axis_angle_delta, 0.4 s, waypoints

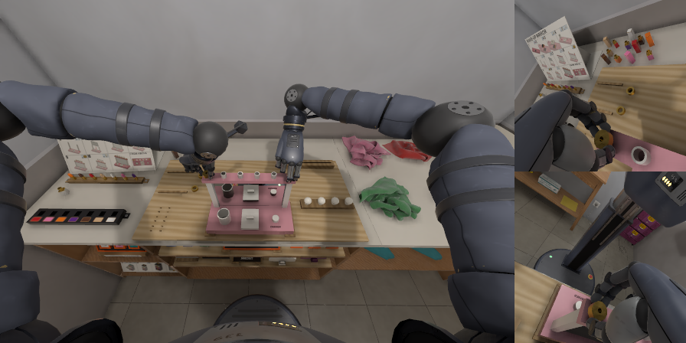R 492 -109 1042, 0 0 -100, -99 16 0, 18, tips 15 30 124, 23 63 125, 7 64 125, -10 40 63, -21 39 57. L 493 162 1043, 0 0 -100, -69 -73 0, 17, tips 16 -31 124, 24 -62 125, 6 -63 125, -10 -40 61, -21 -40 55. Base. Head 0 48. Camera 130 0 1454, 67 0 -74, 0 -100 0

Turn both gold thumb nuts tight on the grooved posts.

right position: -0.1 0.0 0.0; rotation: 0.01 0.00 -1.00 47.5; gripper: 0.3; thumb: 0.1 1.2 -0.3; index: -0.1 -0.5 -0.1; middle: 0.0 -0.8 -0.3; ring: 0.0 0.0 -0.5; little: 0.0 0.0 -0.3
left position: -0.1 0.0 0.1; rotation: 0.00 0.00 -1.00 48.0; gripper: 0.2; thumb: 0.0 -1.3 -0.4; index: -0.1 0.7 -0.2; middle: 0.0 0.7 -0.3; ring: 0.0 -0.1 -0.4; little: 0.0 -0.1 -0.3
